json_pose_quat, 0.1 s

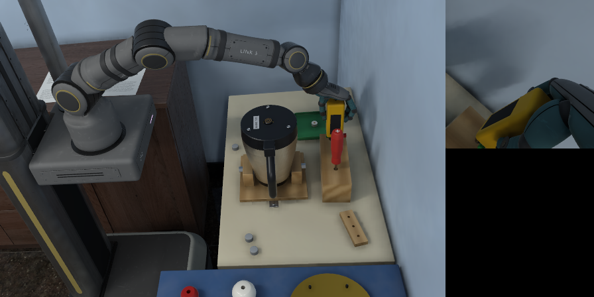R 687 20 173, 0 0 -100, 100 -5 0, 37, tips 13 13 104, 18 62 105, 4 63 105. Base. Camera 550 -928 952, -13 73 -67, 99 6 -13
{"arm": {"position": [0.687, 0.020, 0.173], "rotation": [0.000, 0.726, 0.688, 0.000], "gripper": 0.037, "thumb": [0.013, 0.013, 0.104], "index": [0.018, 0.062, 0.105], "middle": [0.004, 0.063, 0.105]}, "base": [0.000, 0.000, 0.000]}

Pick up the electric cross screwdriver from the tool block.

{"arm": {"rotation": [-0.001, 0.726, 0.687, -0.001], "gripper": 0.021, "thumb": [0.015, 0.045, 0.094], "index": [0.017, 0.038, 0.097], "middle": [0.004, 0.049, 0.101]}}
